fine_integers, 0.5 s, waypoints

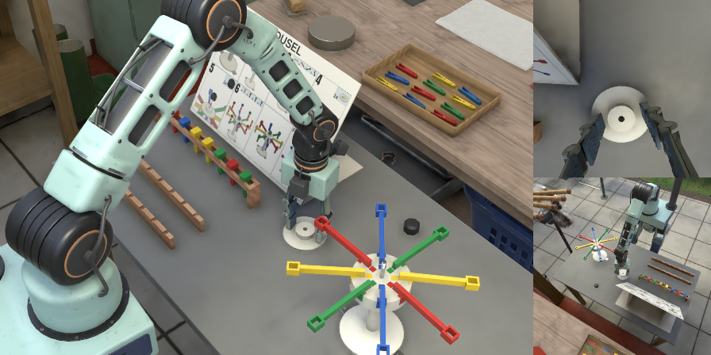R 517 63 25, -1 0 -100, 38 -92 0, 57. Base. Camera -121 -688 1152, 41 57 -71, 82 -58 0
51736,6276,2527,30794,6130,-160,5662,0,0,0

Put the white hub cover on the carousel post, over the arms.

51701,6343,2478,30801,6109,-148,1570,4,16,0
